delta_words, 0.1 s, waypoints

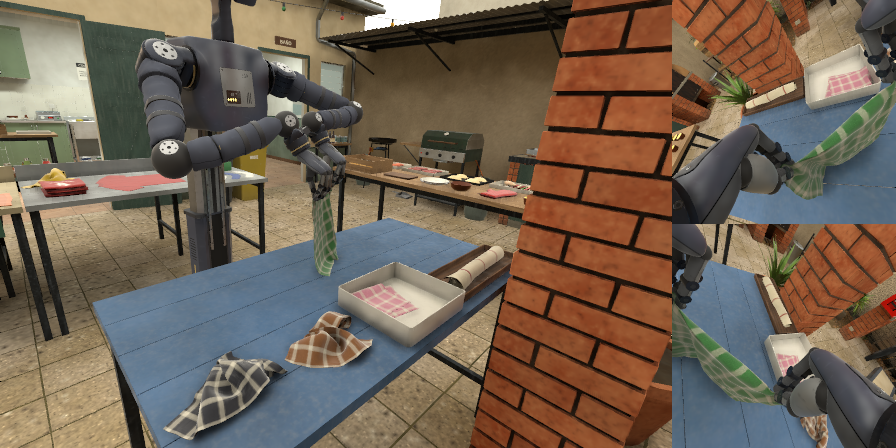R -47 250 995, -8 100 1, 99 8 -9, 0, tips 15 42 124, 21 52 126, 6 51 125, -13 47 122, -28 49 109. L -5 251 1200, -9 100 2, -94 -9 32, 0, tips 15 -42 124, 22 -53 126, 5 -51 125, -13 -47 122, -27 -49 109. Base. Camera 529, 1 32 95, 100 -4 0

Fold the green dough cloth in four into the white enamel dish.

R left 37 down 24 away 6 tipaway 0t505538478i497476488m499490494r500500500l500500500 L left 37 down 22 away 8 tipaway 0t506463478i496526487m500513494r500499500l500499500 B500500500
